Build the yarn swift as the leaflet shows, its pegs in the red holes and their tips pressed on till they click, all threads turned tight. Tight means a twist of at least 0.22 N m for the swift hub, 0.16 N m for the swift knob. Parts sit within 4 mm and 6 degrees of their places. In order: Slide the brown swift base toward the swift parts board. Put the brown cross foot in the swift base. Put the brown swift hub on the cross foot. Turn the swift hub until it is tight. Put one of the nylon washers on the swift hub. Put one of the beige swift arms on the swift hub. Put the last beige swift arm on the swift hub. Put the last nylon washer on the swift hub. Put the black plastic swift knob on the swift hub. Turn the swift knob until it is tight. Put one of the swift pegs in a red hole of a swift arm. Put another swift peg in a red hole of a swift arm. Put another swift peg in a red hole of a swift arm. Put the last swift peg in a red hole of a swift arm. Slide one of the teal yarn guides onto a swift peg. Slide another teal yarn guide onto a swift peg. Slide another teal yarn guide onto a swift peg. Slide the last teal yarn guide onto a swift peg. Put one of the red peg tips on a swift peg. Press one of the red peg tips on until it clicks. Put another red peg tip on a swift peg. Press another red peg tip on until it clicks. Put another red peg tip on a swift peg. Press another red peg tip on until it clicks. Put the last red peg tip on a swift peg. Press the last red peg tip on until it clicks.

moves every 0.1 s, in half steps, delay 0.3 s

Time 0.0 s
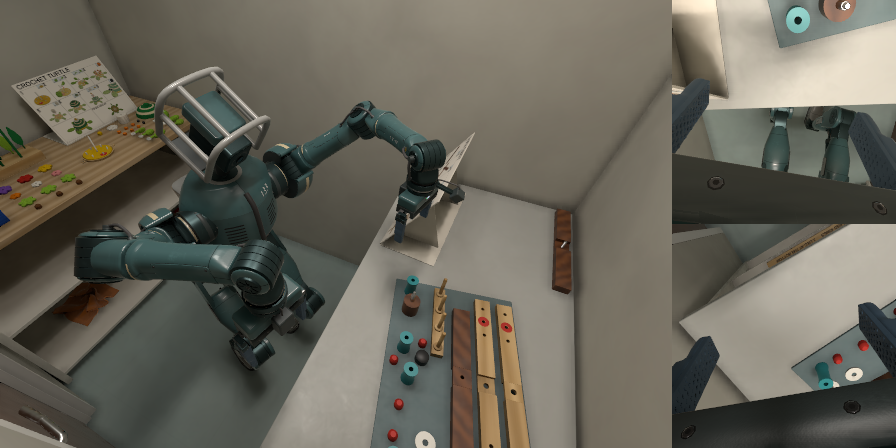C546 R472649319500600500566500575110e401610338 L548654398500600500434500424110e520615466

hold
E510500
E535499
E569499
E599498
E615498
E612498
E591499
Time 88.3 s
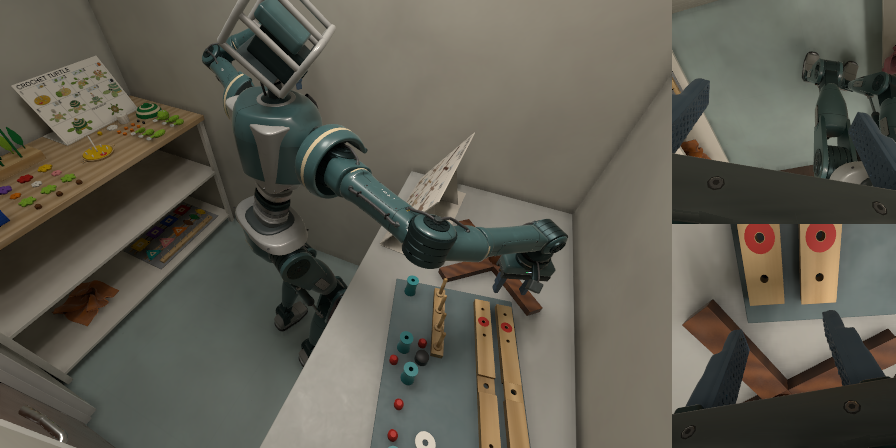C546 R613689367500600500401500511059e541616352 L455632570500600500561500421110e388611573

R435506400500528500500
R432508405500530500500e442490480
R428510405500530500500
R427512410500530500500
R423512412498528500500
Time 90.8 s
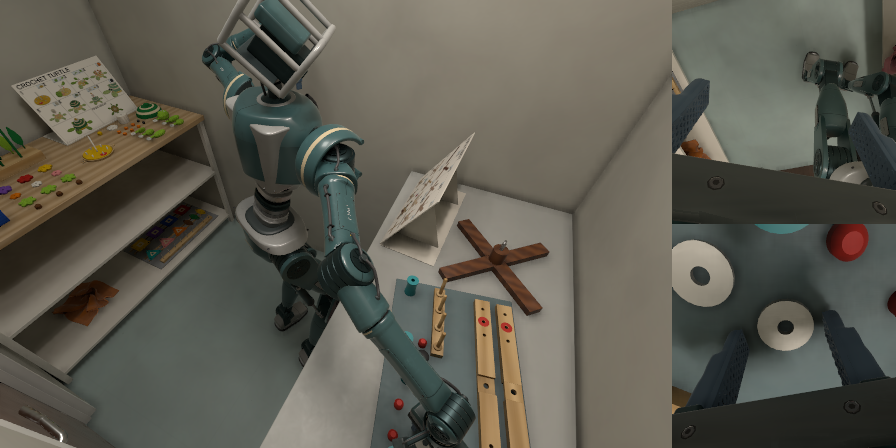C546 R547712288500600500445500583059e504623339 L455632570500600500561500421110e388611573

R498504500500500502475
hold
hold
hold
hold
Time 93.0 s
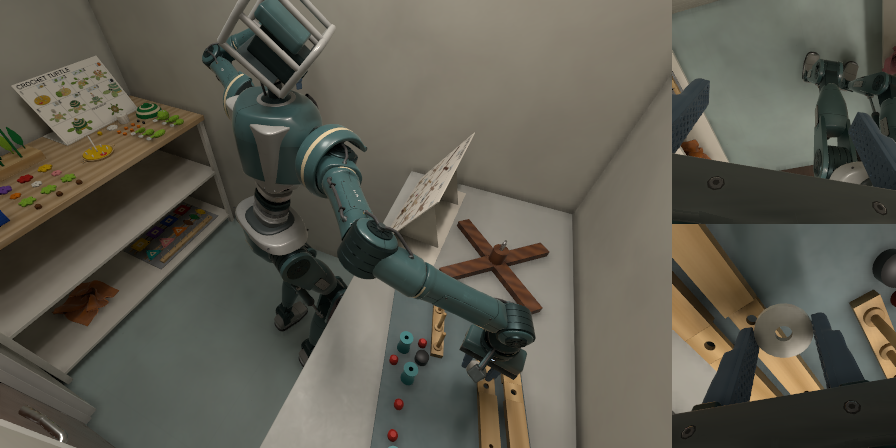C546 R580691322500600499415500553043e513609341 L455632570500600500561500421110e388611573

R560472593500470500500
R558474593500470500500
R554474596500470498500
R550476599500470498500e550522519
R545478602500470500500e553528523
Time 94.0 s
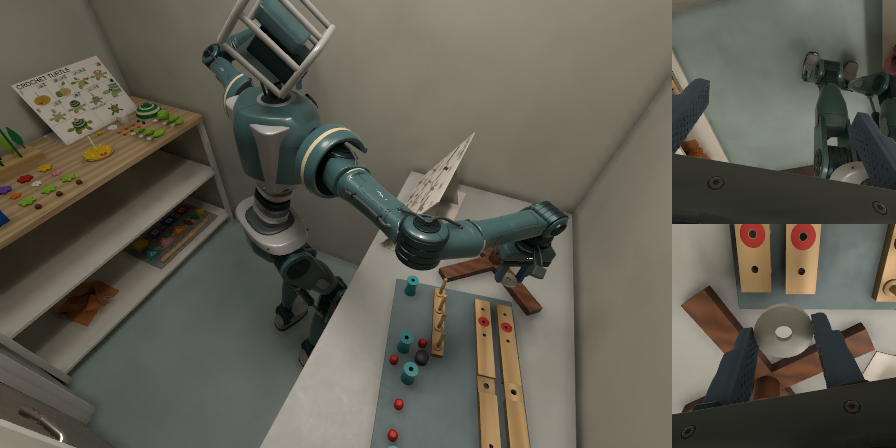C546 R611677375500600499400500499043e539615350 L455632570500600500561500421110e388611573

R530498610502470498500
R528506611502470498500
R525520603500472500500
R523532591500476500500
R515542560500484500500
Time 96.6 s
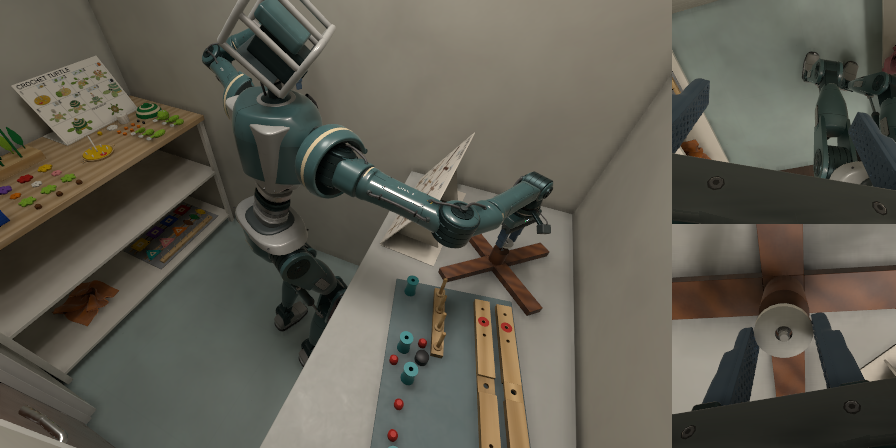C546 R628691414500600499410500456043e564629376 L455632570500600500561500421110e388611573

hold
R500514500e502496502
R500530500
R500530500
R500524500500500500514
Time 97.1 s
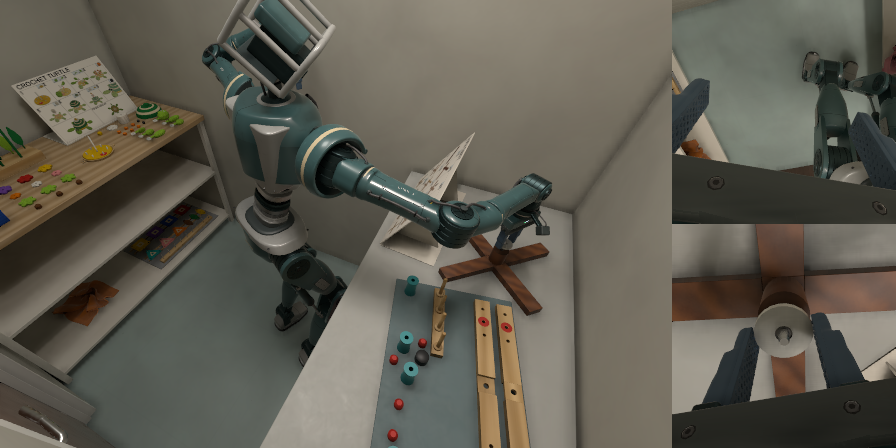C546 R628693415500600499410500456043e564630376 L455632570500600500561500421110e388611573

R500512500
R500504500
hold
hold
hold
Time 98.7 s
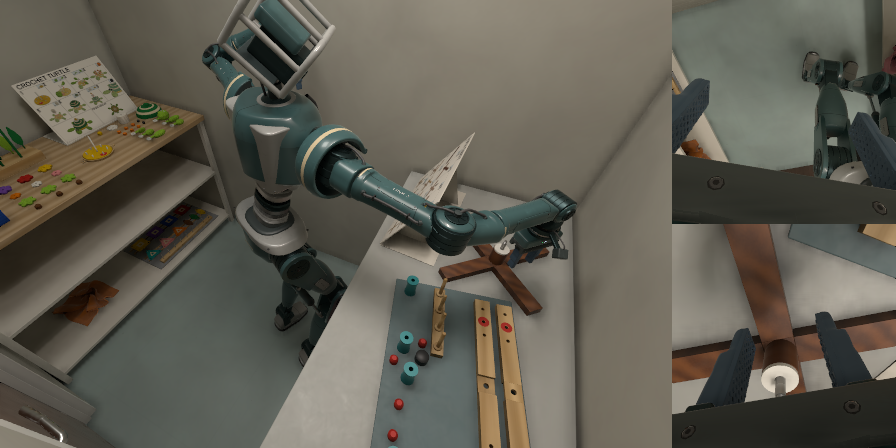C546 R629687389500600500404500473049e558625367 L455632570500600500561500421110e388611573

R455514386500526500500
R443516390500526500500
R435518398500526500500
R426520406500526500500
R419524413500524502500e444474470
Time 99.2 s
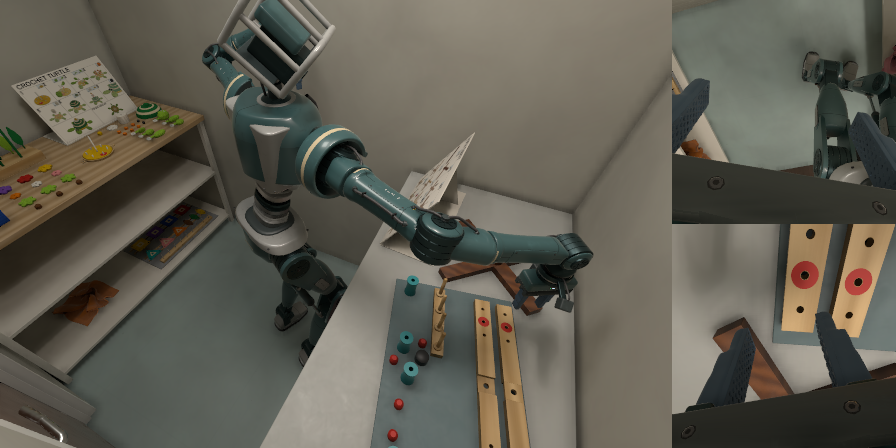C546 R620689356500600500400500496049e548619356 L455632570500600500561500421110e388611573

R418530417500522502500e449480475
R424536426500520500500
R441538446500516500500
R464536470500510500500
R485522484
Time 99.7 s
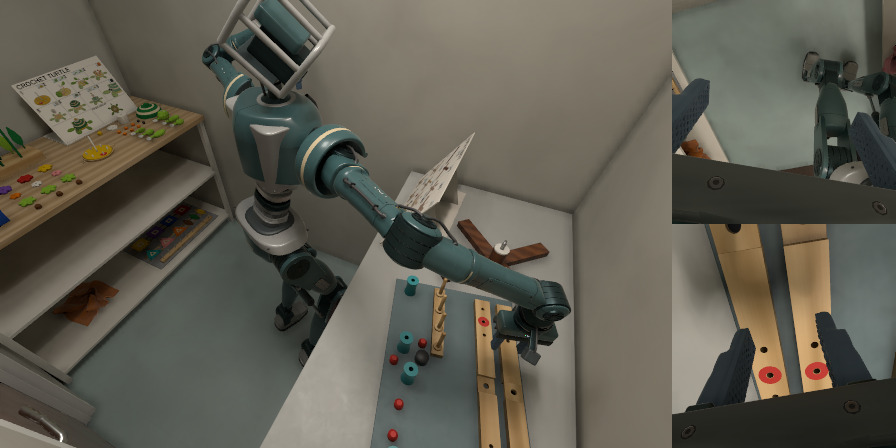C546 R599696332500600500402500519049e533611348 L455632570500600500561500421110e388611573

hold
hold
R500500502
R500504502
R500518502
R500534502
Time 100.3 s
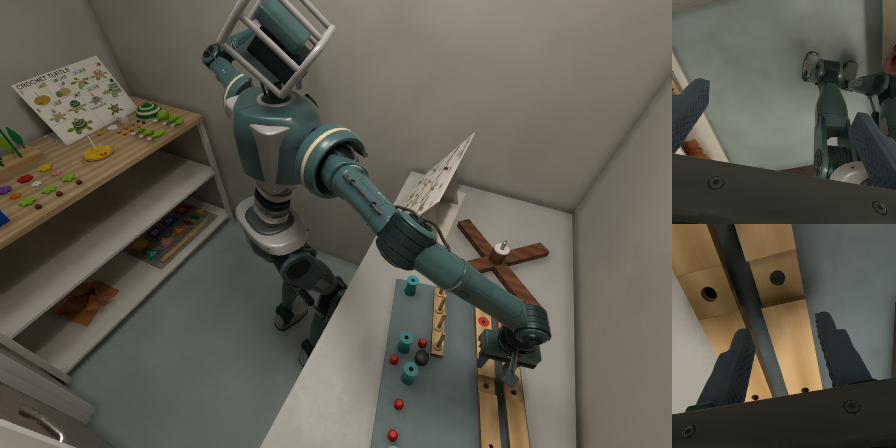C546 R592701325500600500403500525049e530610346 L455632570500600500561500421110e388611573

R501542504
R500542502
R500536500
R500526500
R500514500
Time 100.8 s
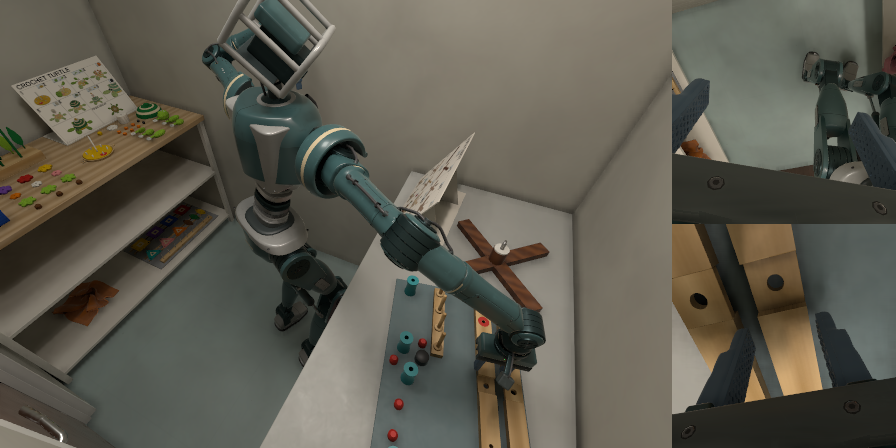C546 R592708326500600500403500525049e533612347 L455632570500600500561500421110e388611573

hold
hold
R498500500500500500481
hold
hold
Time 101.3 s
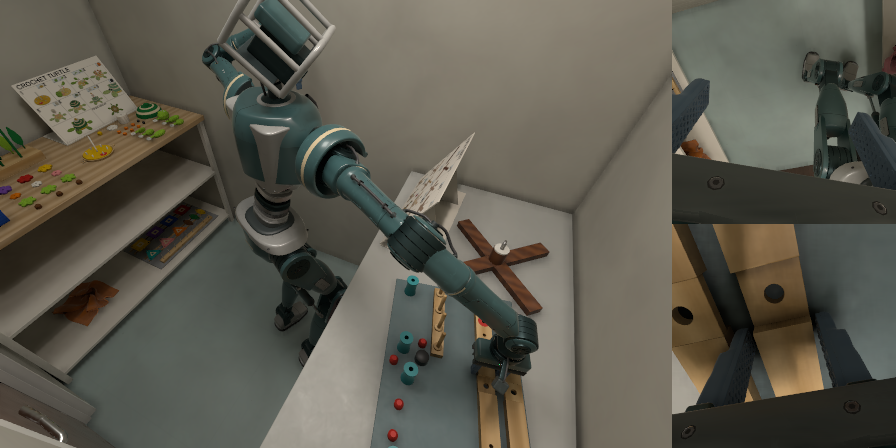C546 R592714326500600500403500525049e536614349 L455632570500600500561500421110e388611573

hold
hold
hold
R500472500500498500500
R499444504500496500500
R497422515500488500500e456468484
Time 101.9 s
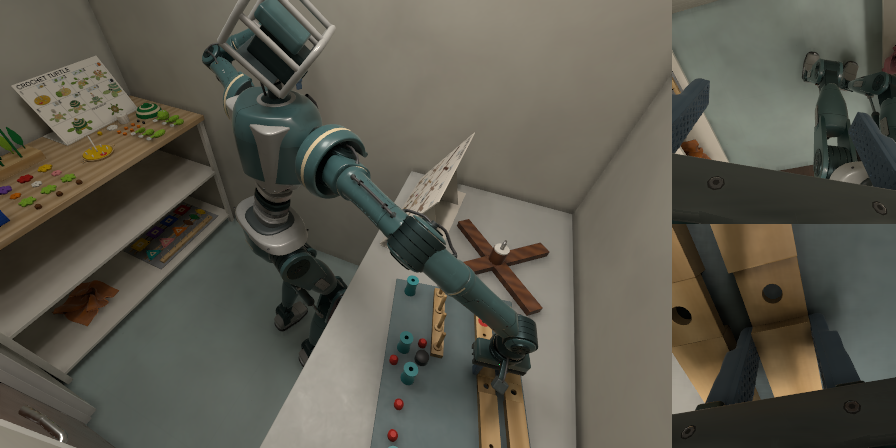C546 R592714326500600500403500525040e536614349 L455632570500600500561500421110e388611573

R495414529500480500500e452466484
R493420540500472500500e455466488
R490434547500466500500
R491446552502462500500
R492454554502460500500
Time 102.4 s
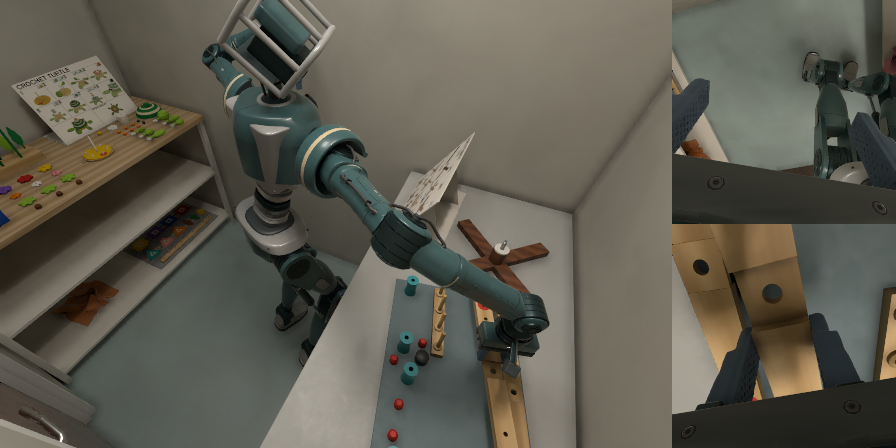C546 R591697330500600500401500513040e527608346 L455632570500600500561500421110e388611573

R492462554500458500500
R492468556500458500500
R492472558500458500500
R494474558500458500500e496500499
R496478558500456500500
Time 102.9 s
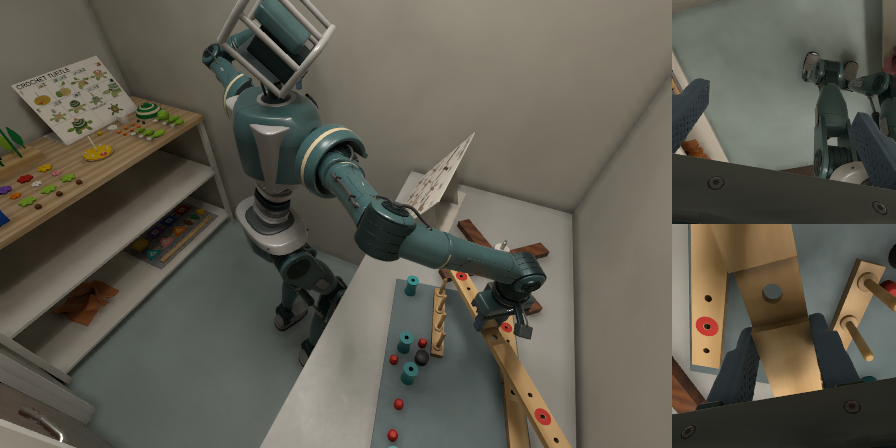C546 R589684345500600500403500476040e520601344 L455632570500600500561500421110e388611573

R498482557500456500500
R500484557500456500500
R502486558502456500500
R504488558500456500500
R508490557500456500500
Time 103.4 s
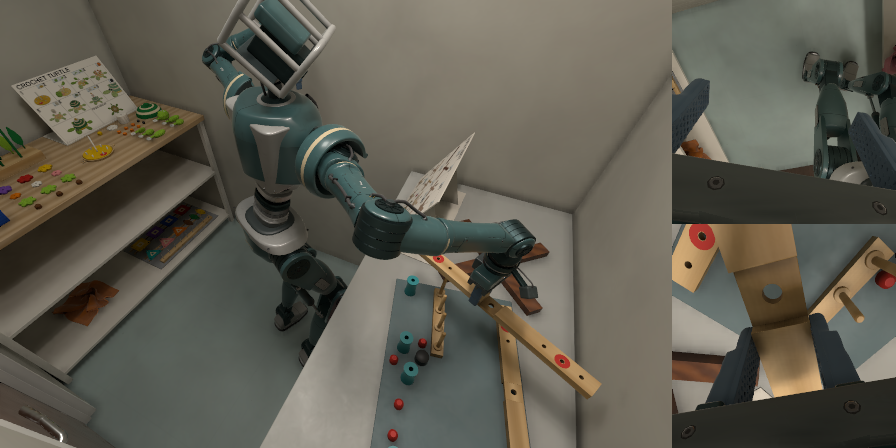C546 R588678361500600500421500438040e518600344 L455632570500600500561500421110e388611573

R510490557500456500500
R512492555500454498500e525520504
R514494554500454498500
R518496554502456500500
R520498553500456500500
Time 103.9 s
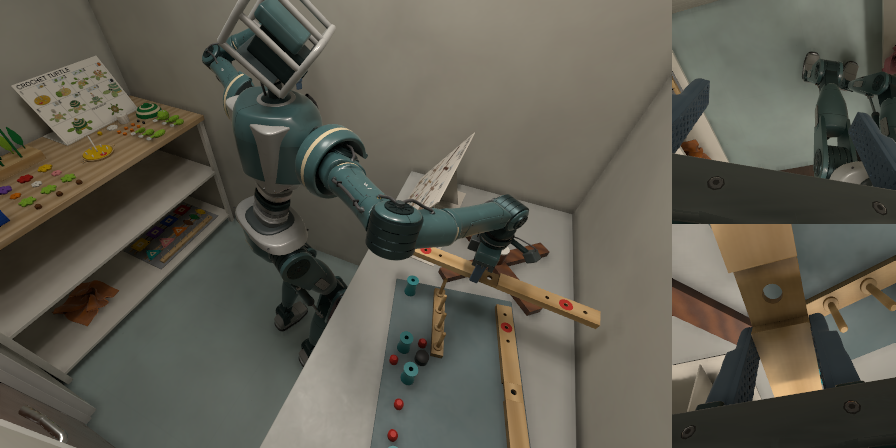C546 R590675377499600500454499411040e524601345 L455632570500600500561500421110e388611573

R522498553500456498500
R524498553500456498500
R528500552502456500500
R530502553502456500500
R534504555500462498500
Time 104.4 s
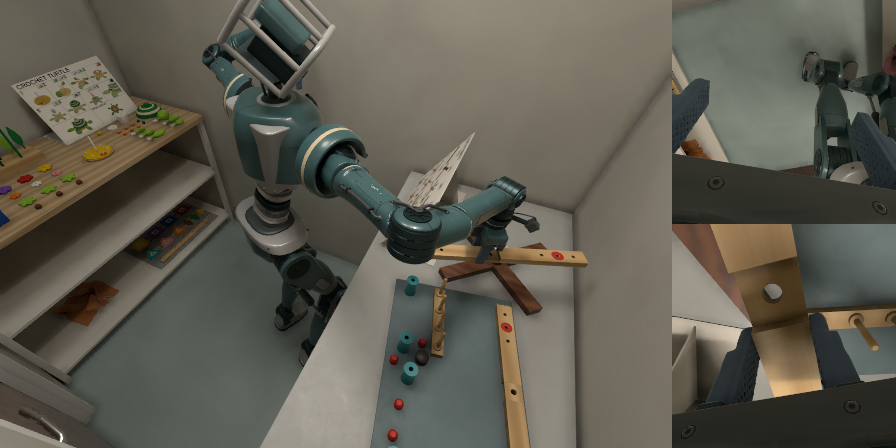C546 R595675391500600500496500400040e533608348 L455632570500600500561500421110e388611573

R547508567500476498500
R559514579
R564522584
R561528576
R545532557
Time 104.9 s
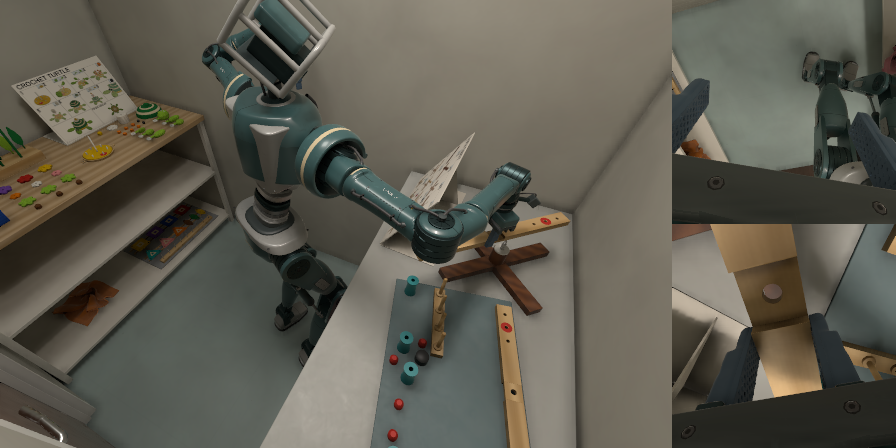C546 R606677408499600500527500404040e548617356 L455632570500600500561500421110e388611573

R529532535
R515520516
hold
hold
hold
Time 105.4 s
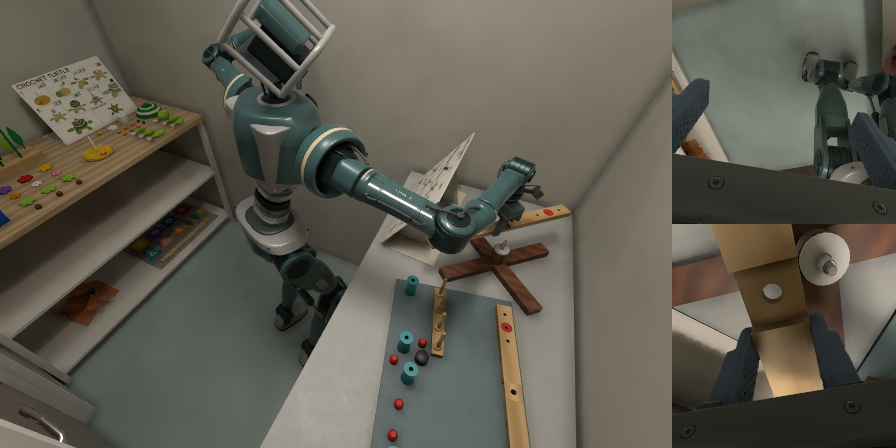C546 R618685423499600500527500404040e562630373 L455632570500600500561500421110e388611573

hold
R504500477
R510502453500502500500
R511506447
R508510456
R504510475
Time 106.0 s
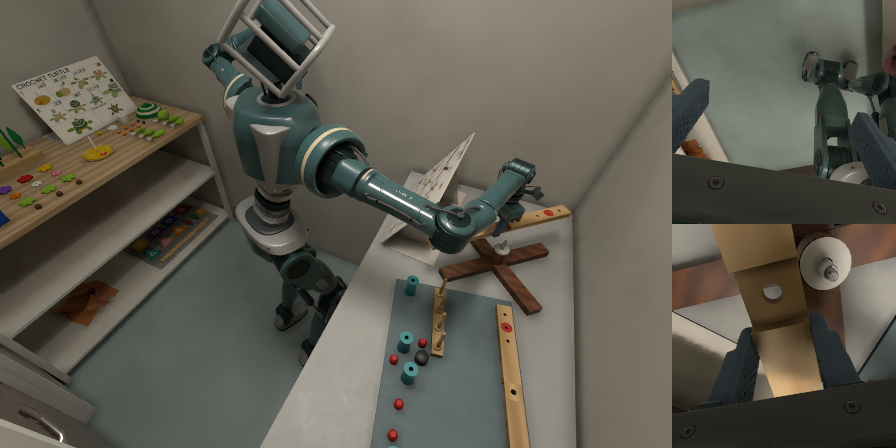C546 R618686422500600500527500404040e562630372 L455632570500600500561500421110e388611573

R503506493
R500506500
R500508500
R500510500
R500508500
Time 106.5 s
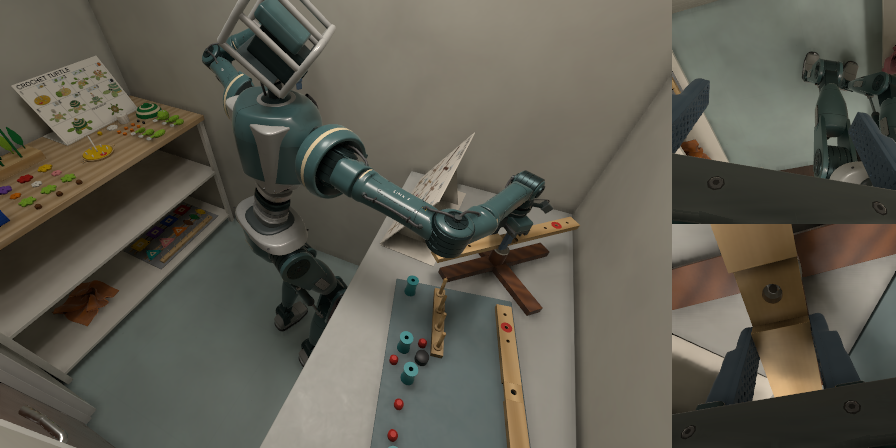C546 R620688412500600500526500403040e559629369 L455632570500600500561500421110e388611573

hold
hold
hold
R500500502
R500504502
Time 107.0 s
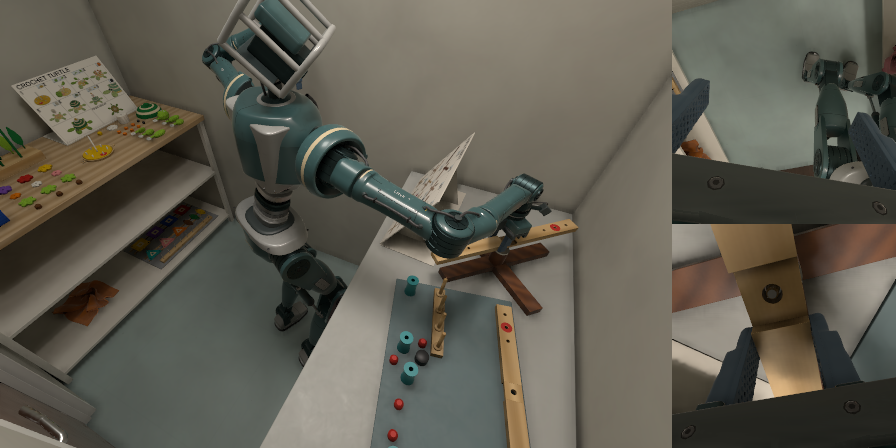C546 R620690412500600500526500404040e559629369 L455632570500600500561500421110e388611573

R498506500
R498506500
R500506500
R500508500
R500508500
R500506500
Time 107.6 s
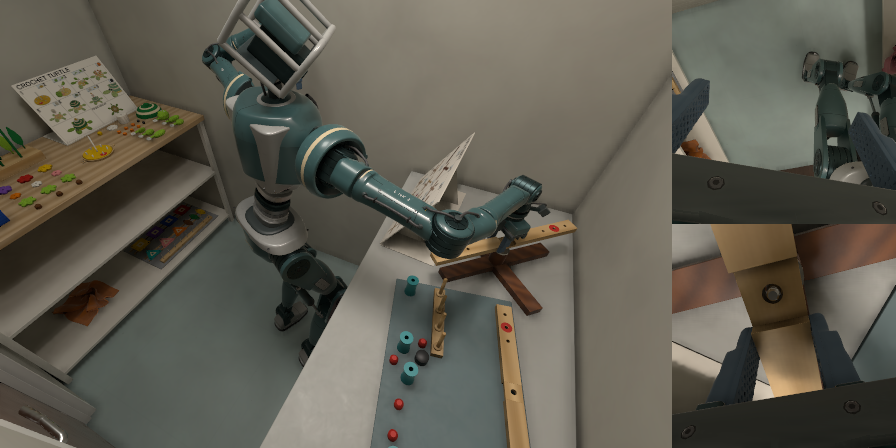C546 R620692412500600500526500403040e559630369 L455632570500600500561500421110e388611573

R500506500
R500506500
R500506500
R500504500
R500506500
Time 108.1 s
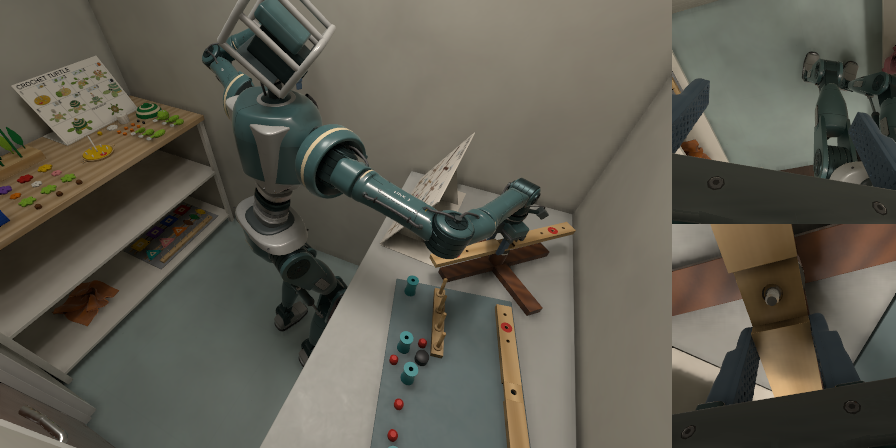C546 R620694412500600500526500404040e559630369 L455632570500600500561500421110e388611573

R500506500
R500506500
R500506500
R500506500
R500506500
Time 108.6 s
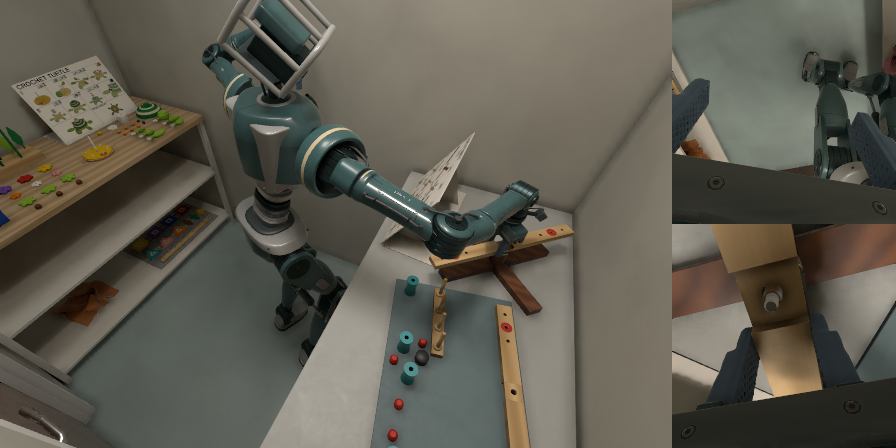C546 R620696412500600500526500404040e559631369 L455632570500600500561500421110e388611573

R500504500
R500504500500502500500
R500500500500500500500
hold
hold
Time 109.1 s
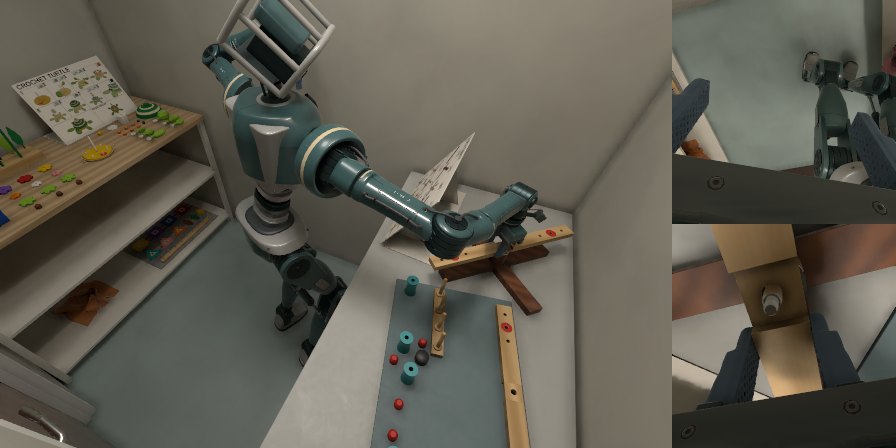C546 R620697412500600500526500403040e559631370 L455632570500600500561500421110e388611573

hold
hold
hold
R500500500500502500514
hold
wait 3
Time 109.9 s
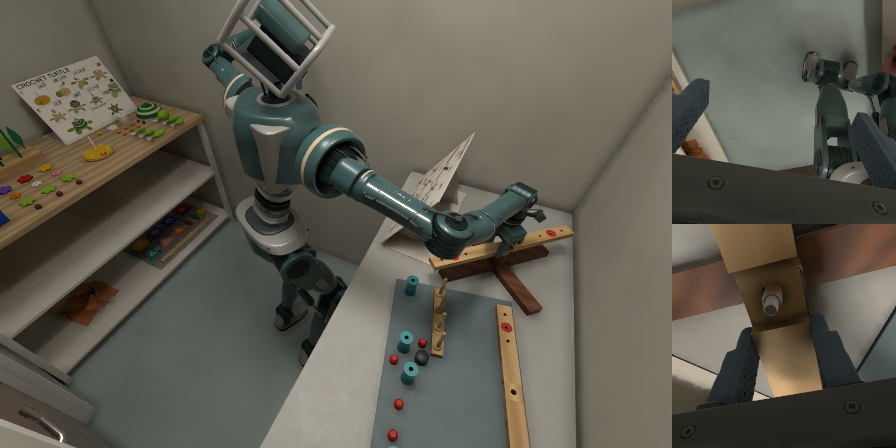C546 R620697412500600500526500403041e559631369 L455632570500600500561500421110e388611573

hold
R500474500
R500450498
R499446494500504500500
R497456484500510500500
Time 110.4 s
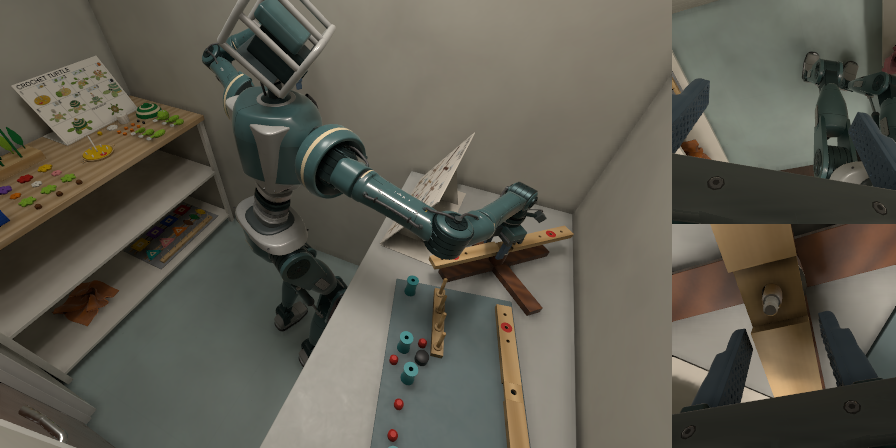C546 R620697412500600500525500403054e559631369 L455632570500600500561500421110e388611573

R495468460500526502500
R491480439500542502500
R488490423500552500500
R487496415500558500500
R486502411500560500500
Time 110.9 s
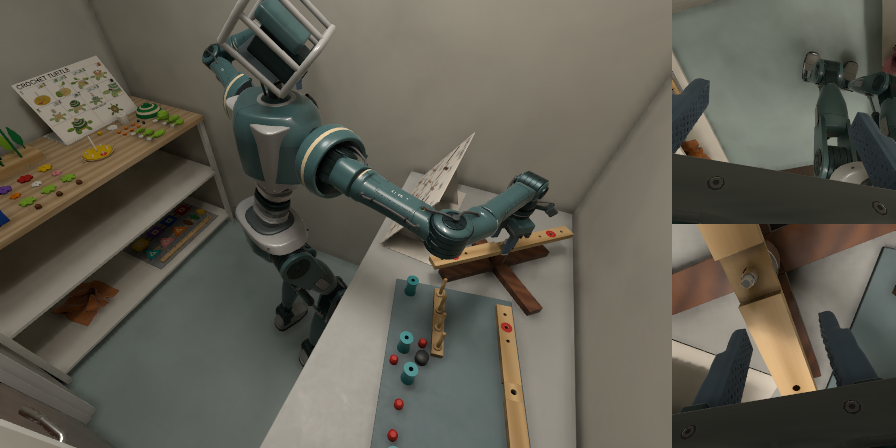C546 R619685406499600500511500401054e557627366 L455632570500600500561500421110e388611573

R488506411500560500500
R488508411500560502500
R486510411500560502500
R488512413500560500500
R488512411500560500500
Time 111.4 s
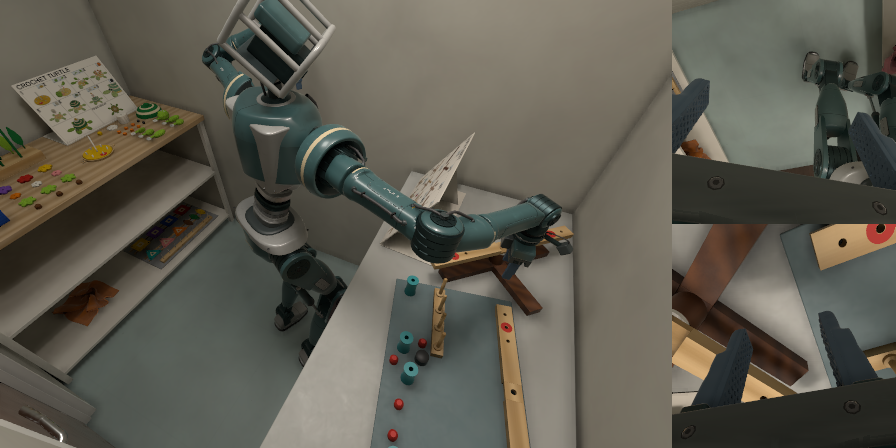C546 R616684383500600500458500409054e548617356 L455632570500600500561500421110e388611573

R488514413500560500500
R486516413498560500500
R486520413500558502500
R488522413500558502500
R488524413498558500500
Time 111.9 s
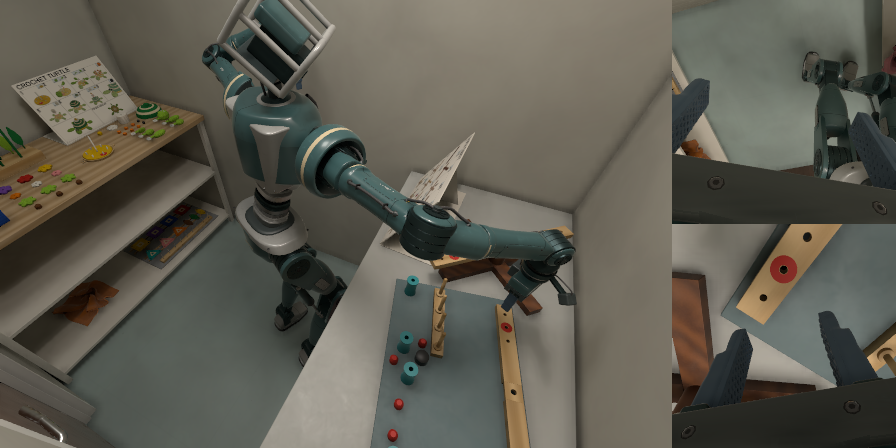C546 R612688359500600500415500447054e541610352 L455632570500600500561500421110e388611573

R489528415498558500500
R487532419500556500500
R491536426500550500500
R494536446500536500500
R496534468500522500500
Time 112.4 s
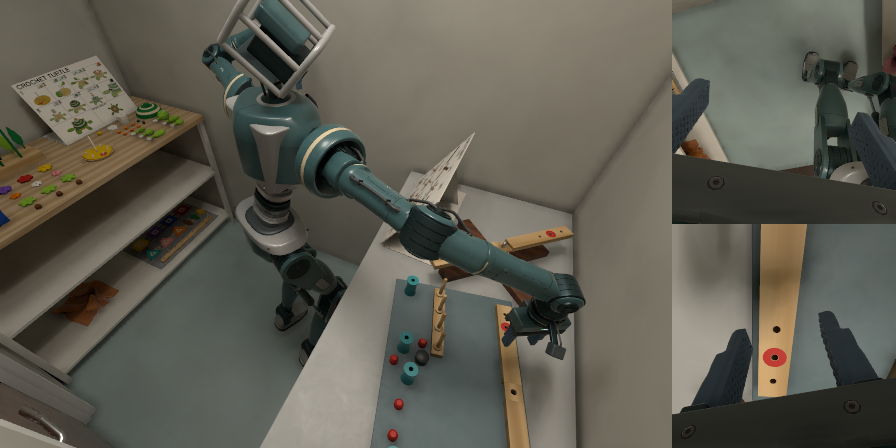C546 R608694335500600500400500499054e541610352 L455632570500600500561500421110e388611573

R497520484498510500500
hold
R500500500
hold
R500504502
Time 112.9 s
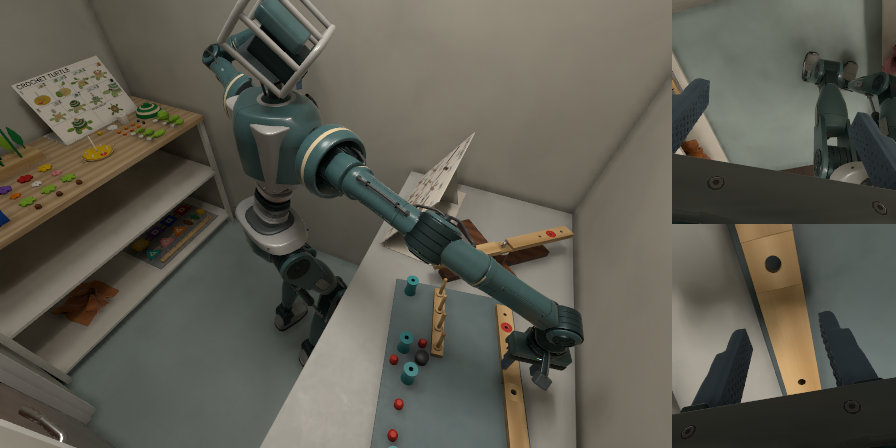C546 R607702324500600500403500524054e545616354 L455632570500600500561500421110e388611573

R500518500
R498536500500502500500
R500544500
R500542500
R500536500
R500526500
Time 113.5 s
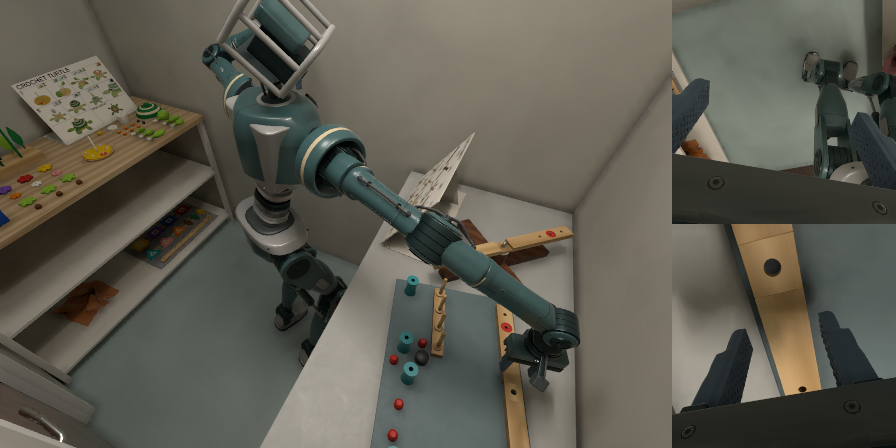C546 R607706324500600500403500524054e546618355 L455632570500600500561500421110e388611573

R500514500
hold
hold
R500500500500500500477
hold
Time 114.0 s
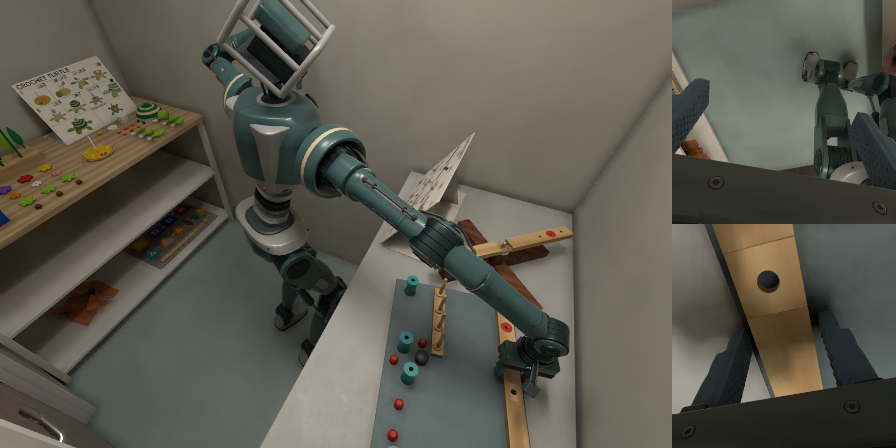C546 R607714324500600500403500525054e549624357 L455632570500600500561500421110e388611573

hold
hold
hold
hold
hold
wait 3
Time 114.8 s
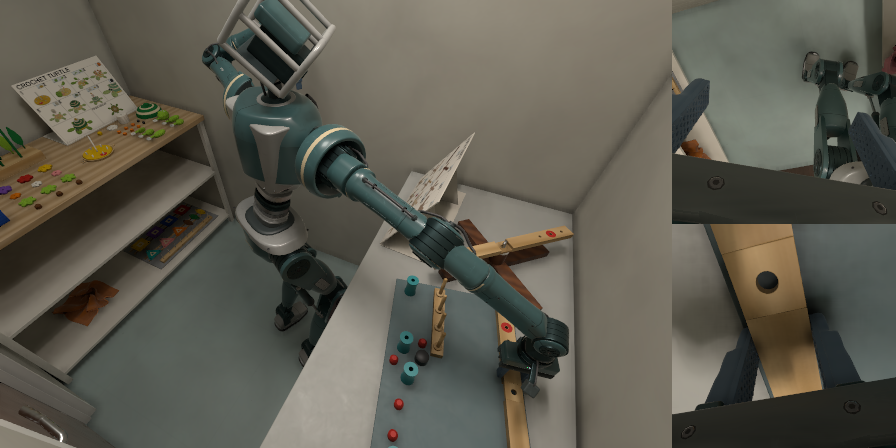C546 R607714324500600500403500525040e549624357 L455632570500600500561500421110e388611573

R501472504
R502444512500498500500
R508424531500496500500
R514420554500492500500e469460477
R521424571500488500500
R523432581502488500500
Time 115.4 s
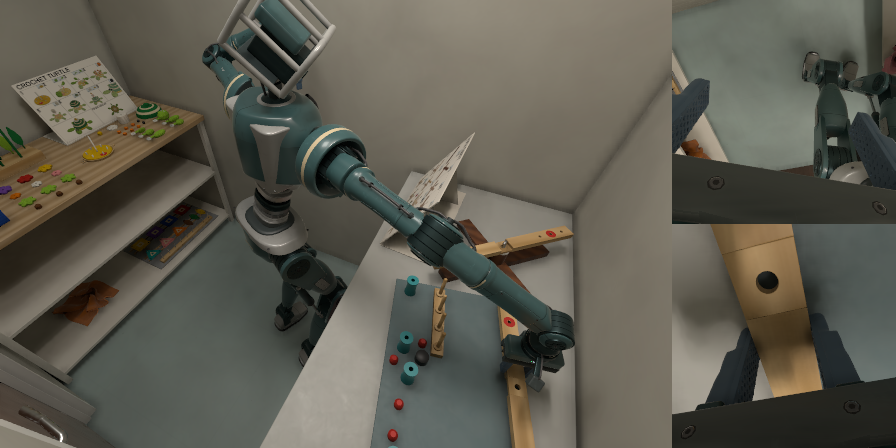C546 R607706326500600500403500524040e547620356 L455632570500600500561500421110e388611573

R524444587500488502500
R525450591500488500500
R527456595502486500500
R527460595502486500500
R528464597500486500500
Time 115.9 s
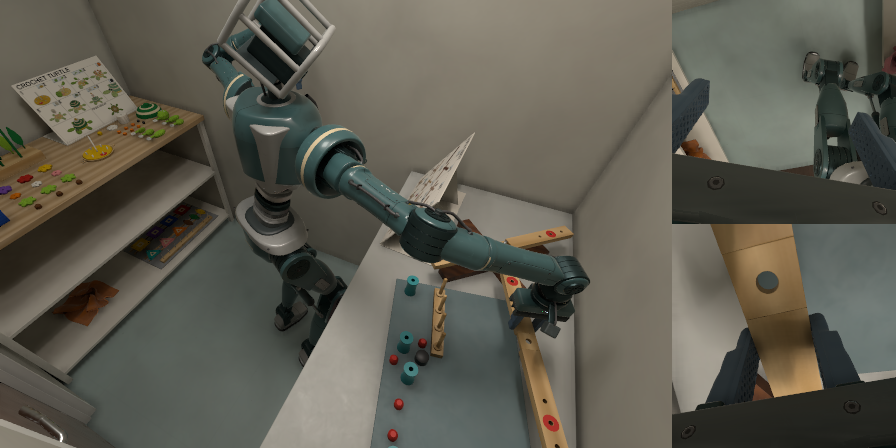C546 R613688347500600499401500514040e541612352 L455632570500600500561500421110e388611573

R528468599500486500500
R528472599500486500500
R528476597500484500500
R528478599500484500500
R528482601500486500500
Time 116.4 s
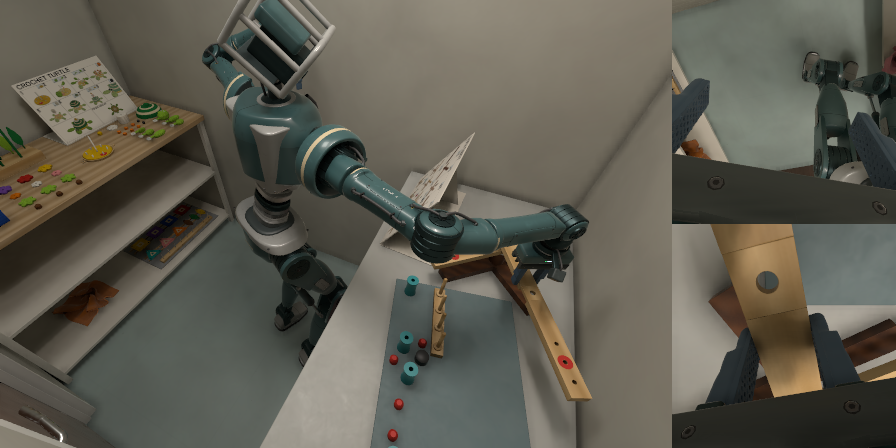C546 R621679374500600500400500501040e547617356 L455632570500600500561500421110e388611573

R529488603500486500500e547528558
R528494601500486500500
R528502601500486498500
R528514599500486498500
R527530591500486500500
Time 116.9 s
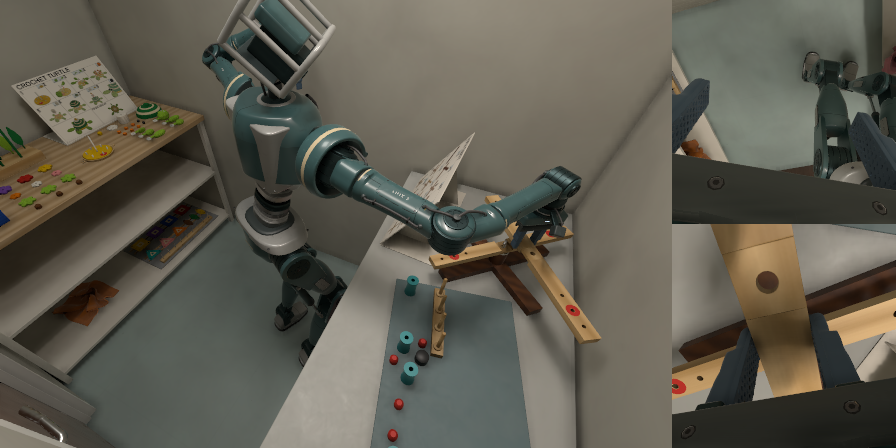C546 R629674401499600500401499487040e560627369 L455632570500600500561500421110e388611573

R523544579500488500500
R516552552500492498500
R507546525
R501528508
hold
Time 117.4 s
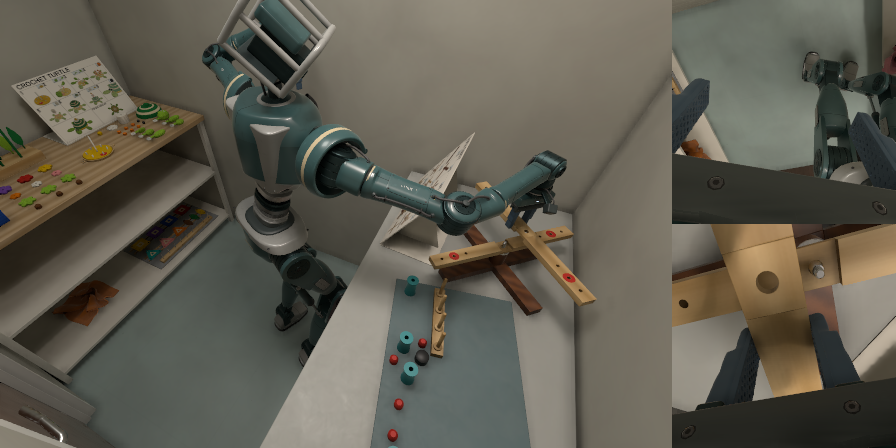C546 R636682425499600500403499475040e570633388 L455632570500600500561500421110e388611573

hold
hold
R500498498
hold
R500498498
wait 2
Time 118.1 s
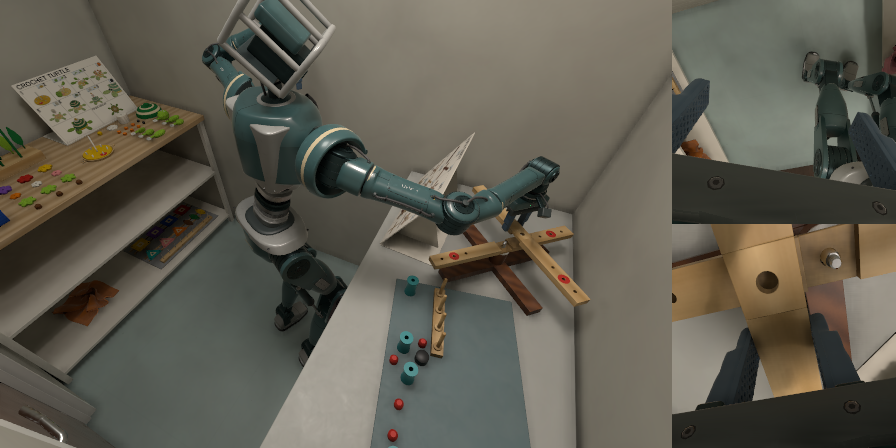C546 R636688427500600500403500475040e570636391 L455632570500600500561500421110e388611573

hold
R475500496
R452502492
R448506491
R454510494
R473508497
R492506499
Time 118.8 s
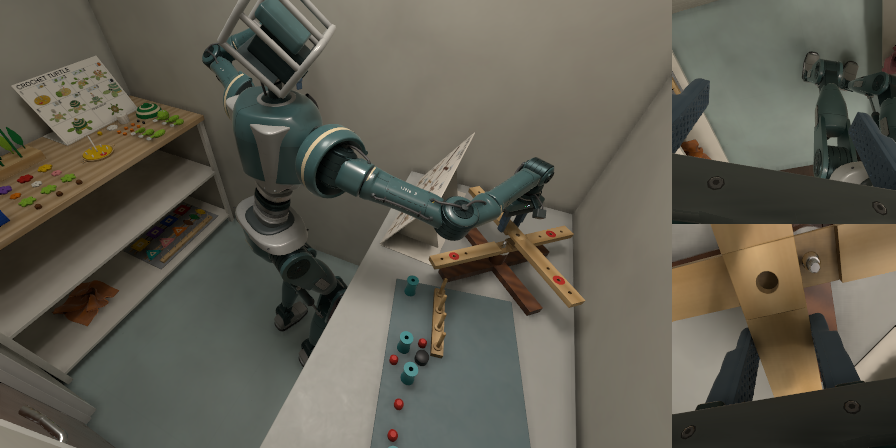C546 R630688426501600500403501475040e567636383 L455632570500600500561500421110e388611573

R500506500
R500508500
R500506500
R500504500
hold
